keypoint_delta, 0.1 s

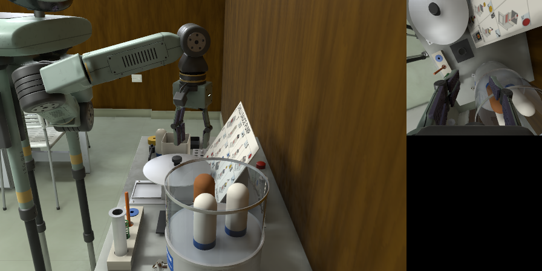R -21 359 819, 0 100 0, 93 0 -37, 60. Base. Camera 670, 1 39 92, 100 -2 0

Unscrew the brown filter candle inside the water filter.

R513495447519500528482500473 B500500500
